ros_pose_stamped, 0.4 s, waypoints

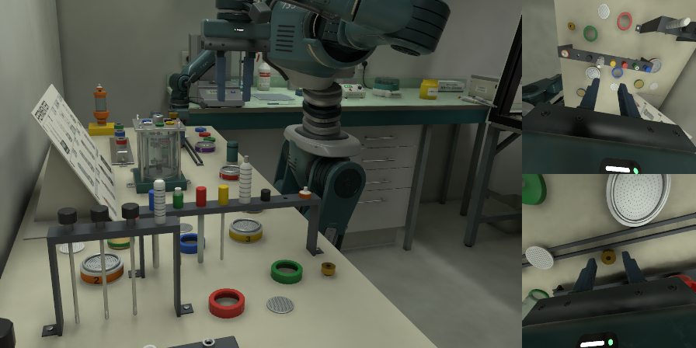R 321 -437 31, 0 0 -100, 0 100 0, 46. L 359 417 332, 0 1 -100, 100 -5 0, 34. Base. Camera 568 1168 449, -32 -89 -32, -95 32 5
right_pose: {position: {x: 0.3215, y: -0.4370, z: 0.0311}, orientation: {x: -0.002, y: 1.000, z: 0.001, w: 0.000}}
right_gripper: {position: 0.0462}
left_pose: {position: {x: 0.3594, y: 0.4172, z: 0.3323}, orientation: {x: -0.725, y: -0.689, z: -0.003, w: 0.004}}
left_gripper: {position: 0.0337}
base: {forward: 0.0000, left: 0.0000, turn_left: 0.000}

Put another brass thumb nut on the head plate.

right_pose: {position: {x: 0.3215, y: -0.4370, z: 0.0201}, orientation: {x: -0.002, y: 1.000, z: 0.001, w: 0.001}}
left_pose: {position: {x: 0.3593, y: 0.4173, z: 0.3323}, orientation: {x: -0.726, y: -0.688, z: -0.003, w: 0.004}}
base: {forward: 0.0000, left: -0.0001, turn_left: 0.000}
